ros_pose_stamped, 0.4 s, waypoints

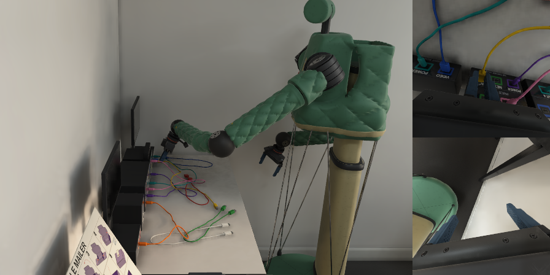R 246 -226 -5, 33 -15 -93, 68 -65 34, 110. L 844 -25 74, 43 7 -90, -17 99 0, 14. Base. Camera 413 2043 889, 9 -95 -31, -99 -11 4
right_pose: {position: {x: 0.2463, y: -0.2260, z: -0.0050}, orientation: {x: 0.900, y: 0.395, z: 0.121, w: 0.138}}
right_gripper: {position: 0.1100}
left_pose: {position: {x: 0.8437, y: -0.0249, z: 0.0741}, orientation: {x: -0.082, y: 0.972, z: 0.019, w: 0.221}}
left_gripper: {position: 0.0138}
base: {forward: 0.0000, left: 0.0000, turn_left: 0.000}

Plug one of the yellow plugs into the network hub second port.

right_pose: {position: {x: 0.2463, y: -0.2258, z: -0.0050}, orientation: {x: 0.900, y: 0.395, z: 0.121, w: 0.138}}
left_pose: {position: {x: 0.8643, y: -0.0215, z: 0.0435}, orientation: {x: -0.082, y: 0.972, z: 0.019, w: 0.220}}
left_gripper: {position: 0.0000}
base: {forward: 0.0001, left: 0.0000, turn_left: 0.000}
